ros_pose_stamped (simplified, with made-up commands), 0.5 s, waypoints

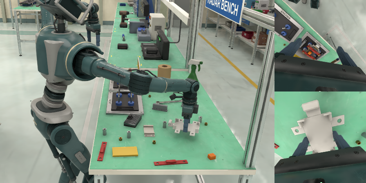R 435 -520 909, 0 0 -100, 77 63 0, 74. L 328 256 1162, 0 0 -100, 0 100 0, 110. Base. Camera -500 -1425 1619, 53 75 -39, 83 -56 3
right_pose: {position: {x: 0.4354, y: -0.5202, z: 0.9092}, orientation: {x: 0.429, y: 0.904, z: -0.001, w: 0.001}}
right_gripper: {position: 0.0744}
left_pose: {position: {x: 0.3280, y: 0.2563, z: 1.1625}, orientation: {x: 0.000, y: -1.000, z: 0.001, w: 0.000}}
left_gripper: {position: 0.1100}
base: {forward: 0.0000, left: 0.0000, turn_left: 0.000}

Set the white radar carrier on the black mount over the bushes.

right_pose: {position: {x: 0.4079, y: -0.3232, z: 0.9599}, orientation: {x: 0.369, y: 0.929, z: 0.000, w: 0.000}}
right_gripper: {position: 0.0644}
left_pose: {position: {x: 0.3281, y: 0.2563, z: 1.1623}, orientation: {x: 0.000, y: -1.000, z: 0.001, w: 0.000}}
